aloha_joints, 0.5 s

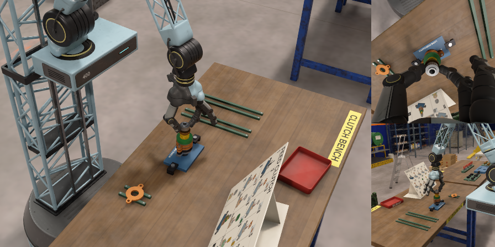R joints -3 23 -3 128 4 28 -68, 561 3 148, 1 1 -100, 44 90 2, 27, tips 0 -29 176, 30 95 177, 0 22 177, -30 95 177. Torso joints 606. Base. Camera 1298 -1072 1256, -43 63 -65, 82 58 1
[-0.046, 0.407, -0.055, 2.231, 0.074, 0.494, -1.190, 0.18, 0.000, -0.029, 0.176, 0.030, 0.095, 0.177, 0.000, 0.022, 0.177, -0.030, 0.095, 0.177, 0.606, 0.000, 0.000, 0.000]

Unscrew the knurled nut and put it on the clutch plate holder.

[0.179, 0.419, 0.201, 2.221, -0.132, 0.517, -2.016, 0.08, 0.000, -0.019, 0.173, 0.030, 0.095, 0.177, 0.000, 0.009, 0.173, -0.030, 0.095, 0.177, 0.607, 0.000, 0.000, 0.000]
